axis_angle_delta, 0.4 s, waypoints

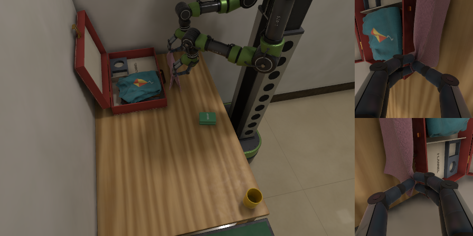R 370 -195 137, 55 4 -84, 84 -5 55, 0, tips 0 -8 142, 12 7 144, -12 8 145. L 383 5 137, 54 -11 -84, -84 5 -54, 0, tips 0 6 141, 12 -7 145, -12 -7 144. Base. Camera 591 953 1050, -13 -58 -80, -98 21 1

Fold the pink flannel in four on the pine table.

right position: 0.0 0.0 -0.3; rotation: 0.07 -1.00 0.00 1.5; thumb: 0.0 2.3 -1.5; index: 0.0 -1.9 -1.0; middle: 0.0 -1.8 -0.9
left position: -0.1 0.0 -0.4; rotation: 0.07 -1.00 0.00 1.5; thumb: 0.0 -2.1 -1.3; index: 0.0 1.9 -1.0; middle: 0.0 1.8 -1.0
base: 0.0 0.0 0.0
